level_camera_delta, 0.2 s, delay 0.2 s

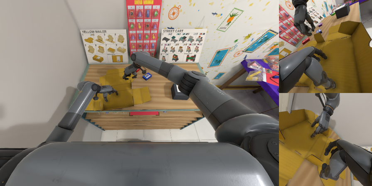R -76 585 509, 0 100 8, -100 1 -9, 15, tips 17 24 108, 26 68 109, 6 44 75, -13 40 67. L -226 650 375, 9 99 -10, -72 0 -70, 54, tips 18 3 123, 28 -91 125, 6 -44 69, -13 -41 61. Base. Head 0 58. Camera 676, 0 85 53, 100 0 0

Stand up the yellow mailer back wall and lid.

R499536504500499500496t500503499i499497500m500501499r500500499 L498519498499500499485t499492501i499504500m500500501r500500501 B500500500
